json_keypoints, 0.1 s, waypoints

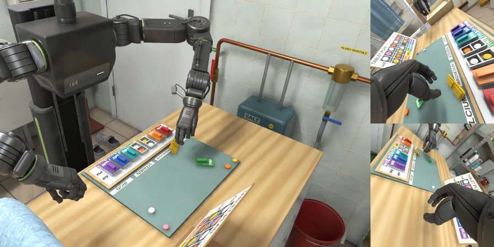R 465 -344 128, 1 0 -100, 50 86 1, 23, tips 12 21 104, 19 57 105, 5 58 106, -9 34 55, -18 33 50. L 493 80 72, -2 0 -100, -35 94 0, 22, tips 12 -22 105, 20 -57 105, 5 -57 105, -8 -34 51, -18 -33 47. Base. Camera 967 -589 699, -47 68 -57, 80 60 5
{"right": {"points": [464.7, -344.5, 248.1, 454.5, -362.7, 128.0, 476.3, -325.2, 128.3], "thumb": [12.5, 21.4, 104.5], "index": [19.4, 57.0, 105.0], "middle": [4.9, 57.7, 105.6], "ring": [-8.6, 34.3, 55.0], "little": [-18.2, 32.5, 49.8]}, "left": {"points": [494.8, 80.4, 192.2, 485.4, 99.8, 72.3, 500.0, 60.5, 72.1], "thumb": [12.4, -22.0, 104.7], "index": [19.6, -56.6, 105.3], "middle": [4.9, -56.5, 105.3], "ring": [-8.3, -34.0, 51.4], "little": [-18.1, -33.2, 47.0]}, "base": [0.0, 0.0, 0.000]}

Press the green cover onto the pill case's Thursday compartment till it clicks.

{"right": {"points": [464.7, -344.9, 248.1, 454.4, -363.3, 128.0, 476.4, -325.4, 128.3], "thumb": [12.6, 21.4, 104.5], "middle": [4.9, 57.5, 105.6], "ring": [-8.6, 34.3, 55.1], "little": [-17.4, 32.6, 49.2]}, "left": {"points": [580.2, 83.9, 182.2, 567.7, 100.1, 62.1, 592.9, 66.4, 62.3], "thumb": [12.6, -22.5, 104.4], "index": [19.5, -56.6, 105.4], "middle": [4.9, -56.7, 105.4], "ring": [-8.3, -34.0, 54.7], "little": [-17.6, -32.7, 49.8]}, "base": [-0.1, 0.0, 0.000]}
